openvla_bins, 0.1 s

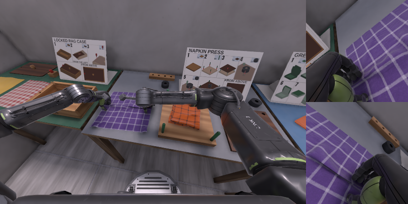R -38 37 624, 0 67 74, 12 -74 66, 30, tips 14 19 125, 21 63 126, 4 66 125, -12 65 121, -28 71 110. L -287 19 640, 0 67 75, -10 74 -66, 36, tips 15 -16 124, 21 -67 125, 4 -67 125, -13 -66 121, -28 -69 109. Base. Head 0 48. Camera 503, 0 -67 -74

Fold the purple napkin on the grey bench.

128 128 128 128 128 128 44 128 129 128 128 127 128 128 127 128 128 127 128 128 127 128 128 128 128 128 128 128 86 128 128 128 128 129 128 128 129 128 128 129 128 128 129 128 128 128 128 128 128
